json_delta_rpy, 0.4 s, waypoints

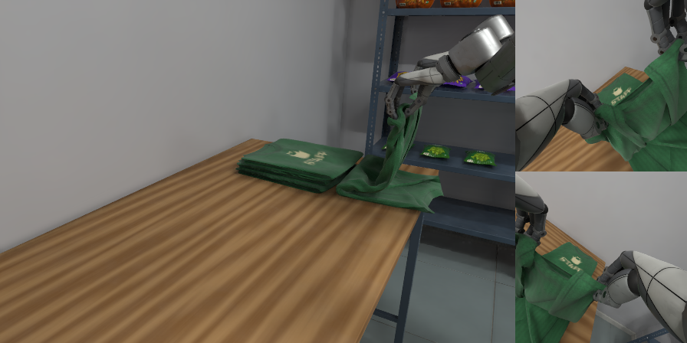R 727 -146 267, 24 0 -97, 97 0 24, 0, tips 17 43 135, 25 60 136, 6 58 137, -11 52 131. L 738 36 242, 24 -3 -97, -96 10 -25, 1, tips 18 -46 132, 25 -63 135, 6 -64 136, -11 -57 132. Base. Camera 532 1094 475, 48 -80 -36, -86 -52 0

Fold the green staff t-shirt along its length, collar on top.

{"right": {"position": {"x": 1.7, "y": -0.2, "z": -1.1}, "rotation": {"roll": 0.0, "pitch": 0.1, "yaw": 0.0}, "thumb": {"thumb_x": 1.0, "thumb_y": 12.0, "thumb_z": -4.0}, "index": {"index_x": -1.5, "index_y": -8.1, "index_z": -3.0}, "middle": {"middle_x": 0.2, "middle_y": -5.1, "middle_z": -2.2}}, "left": {"position": {"x": 1.7, "y": 0.3, "z": -1.3}, "rotation": {"roll": 0.0, "pitch": 0.2, "yaw": 0.0}, "grip": 0.00, "thumb": {"thumb_x": 1.0, "thumb_y": -14.0, "thumb_z": -5.3}, "index": {"index_x": -2.4, "index_y": 10.8, "index_z": -4.5}, "middle": {"middle_x": -0.3, "middle_y": 7.6, "middle_z": -3.1}, "ring": {"ring_x": 0.0, "ring_y": 0.1, "ring_z": 0.0}}, "base": {"forward": 0.1, "left": 0.0, "turn_left": 0.0}}
